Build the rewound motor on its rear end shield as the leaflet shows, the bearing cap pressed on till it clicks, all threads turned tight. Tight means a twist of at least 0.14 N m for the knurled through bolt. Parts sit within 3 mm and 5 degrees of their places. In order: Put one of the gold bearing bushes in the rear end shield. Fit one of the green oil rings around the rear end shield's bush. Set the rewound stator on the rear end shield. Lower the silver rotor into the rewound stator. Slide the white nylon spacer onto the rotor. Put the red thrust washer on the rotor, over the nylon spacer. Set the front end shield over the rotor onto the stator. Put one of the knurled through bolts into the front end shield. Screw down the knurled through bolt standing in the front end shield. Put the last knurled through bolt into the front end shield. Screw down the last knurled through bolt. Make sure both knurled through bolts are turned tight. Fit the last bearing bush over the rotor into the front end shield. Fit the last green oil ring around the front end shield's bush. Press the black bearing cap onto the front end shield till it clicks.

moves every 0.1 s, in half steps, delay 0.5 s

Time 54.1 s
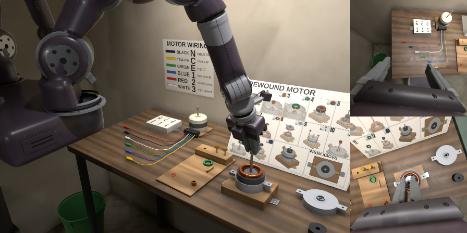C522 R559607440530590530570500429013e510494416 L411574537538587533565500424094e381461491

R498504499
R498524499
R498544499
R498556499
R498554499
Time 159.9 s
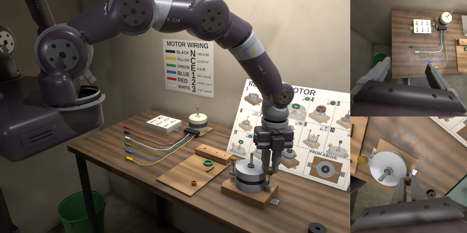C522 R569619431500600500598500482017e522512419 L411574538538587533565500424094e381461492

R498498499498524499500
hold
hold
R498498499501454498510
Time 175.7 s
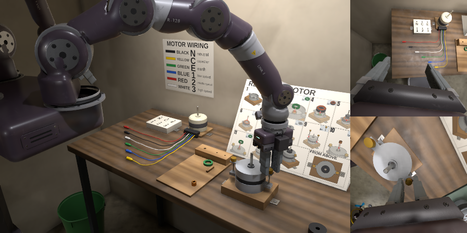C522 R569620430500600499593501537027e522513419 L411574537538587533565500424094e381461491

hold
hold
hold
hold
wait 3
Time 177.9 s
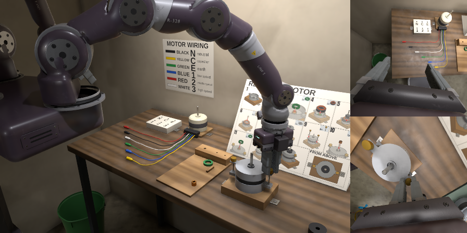C522 R569620431500600499596500529017e522513419 L411574537538587533565500424094e381461491

R498498499498508499500
R497498500498508499500
R497498500500506500500
R497498500500510500500
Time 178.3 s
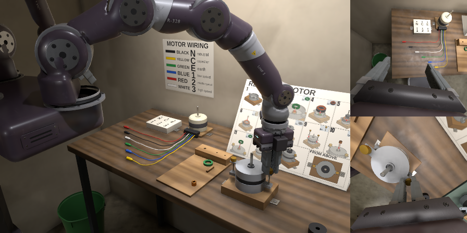C522 R569620431500600500597501522017e522513419 L411574537538587533565500424094e381461491

R498498499500516500500
R498498499500518500500
R498498499500520500500
R497498500501520498500
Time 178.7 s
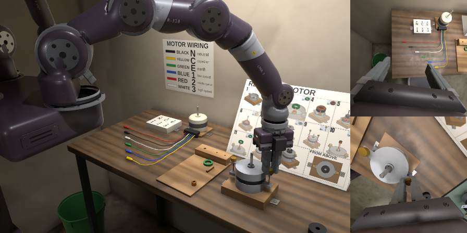C522 R569620431500600499598500518017e522513420 L411574537538587533565500424094e381461491

R497498500501520498500
R498496499500518500500
R498496499500512500500
R498496499500508500500
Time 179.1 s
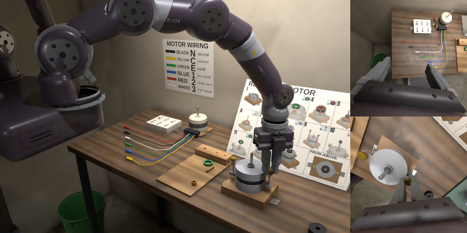C522 R569620430500600499600500507017e522513420 L411574537538587533565500424094e381461491

R497496500500508500500
R497496500500508500500
hold
hold
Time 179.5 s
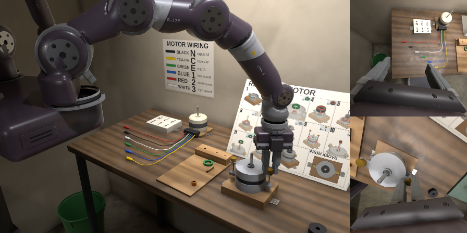C522 R569620431500600500600500494017e522513419 L411574537538587533565500424094e381461491

R498496499500500500510
hold
hold
hold
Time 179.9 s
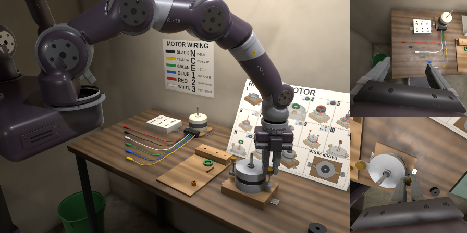C522 R569620431500600500599500489017e522513419 L411574537538587533565500424094e381461491

hold
R493476502500488500500
R490456505500470500500
R486454509500444500500
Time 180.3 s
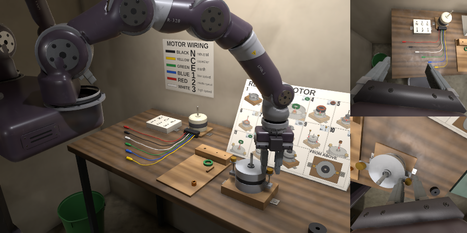C522 R570620430500600500599500489027e522513419 L411574537538587533565500424094e381461491

R479464511500424500500
R477472514500416500500
R480476514502414501500
R480480514502414501500
R480480514502414501500
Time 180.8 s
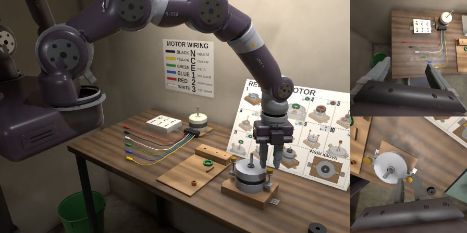C522 R569614431500600500600500504027e521508420 L411574537538587533565500424094e381461491

R478482513502412501500
R480484514500414500500
R478486516500414500500
R477488514502414501500
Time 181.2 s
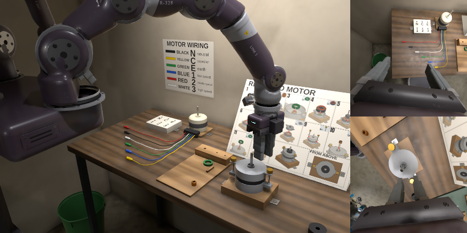C522 R564609434500600500579500562027e518502421 L411574538538587533565500424094e381461491

R478488513502412501500
R480490514500414500500
R480492514500414500500
R480494514500414500500
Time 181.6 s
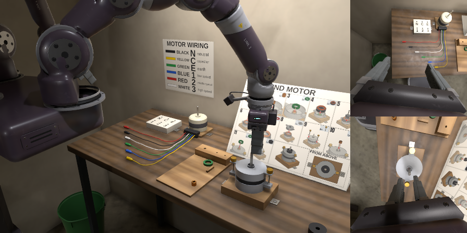C522 R560605438501600500518500598027e515496424 L411574537538587533565500424094e381461491

R480496514500414500500
R480500514500412500500
R478502513500414503500
R478504513500414503500
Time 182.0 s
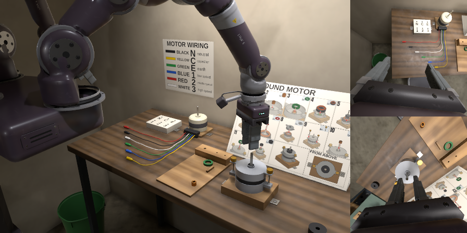C522 R556603441501600500455500589027e513493426 L411574537538587533565500424094e381461491

R480510514500412500500
R481520513501414498500
R481538513502416501500
R479552511502424501500
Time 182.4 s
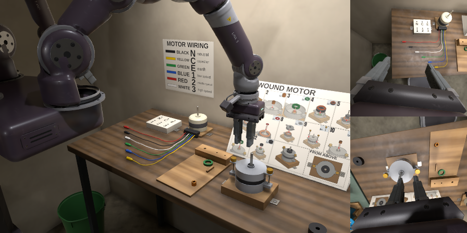C522 R552604445500600500410500544027e511492428 L411574538538587533565500424094e381461491

R488558508501452498500
R493554502501480498500
R497532497500494500500
R497510497
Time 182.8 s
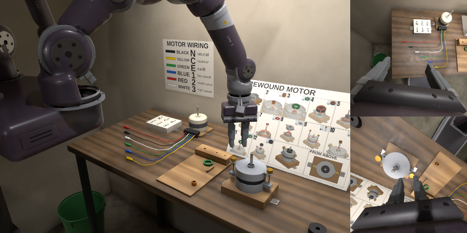C522 R548607447500600500401500489027e510493430 L411574538538587533565500424094e381461491

R498498499
hold
R498498499500508500473
R498498499500544500500
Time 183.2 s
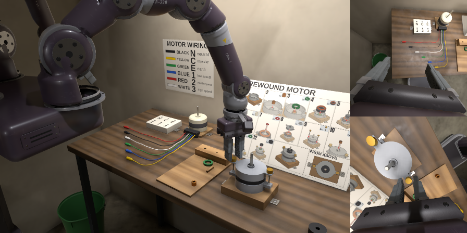C522 R546620449500600500409500460027e513504433 L411574538538587533565500424094e381461491

R498498499498584499500
R498498499498604499500
R497498500500606500500
R496498499500606500500
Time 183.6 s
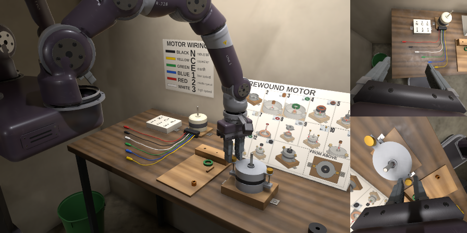C522 R546620449500600500408500460026e513504433 L411574537538587533565500424094e381461491

R496498499500606500500
R496498499500606500500
R496498499500604500500
R496498499500578500500
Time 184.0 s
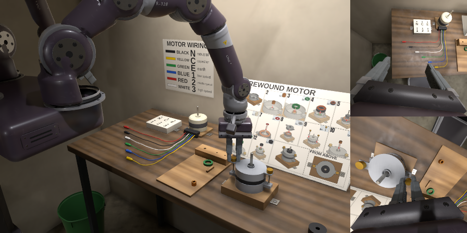C522 R547620449500600500404500529016e513504433 L411574537538587533565500424094e381461491

R496498499500552500500
R497498500500538500500
R497498500500536500500
R497498500500536500500
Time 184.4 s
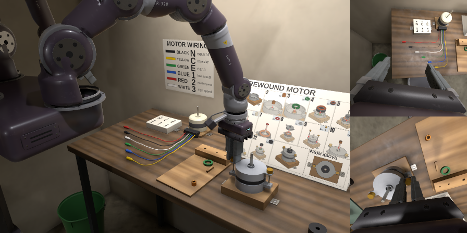C522 R547620449500600500444500583017e513504433 L411574537538587533565500424094e381461491

R497498500500536500500
R497498500500536500500
R497498500500536500500
R499498502500536500500
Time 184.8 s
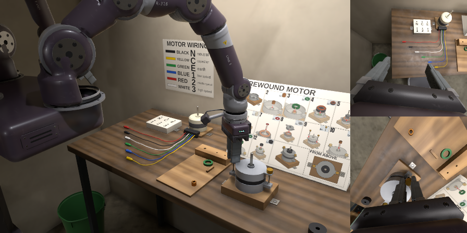C522 R547620449500600500483500599017e513504433 L411574537538587533565500424094e381461491

R499498502500536500500
R498498499500488500500
hold
hold
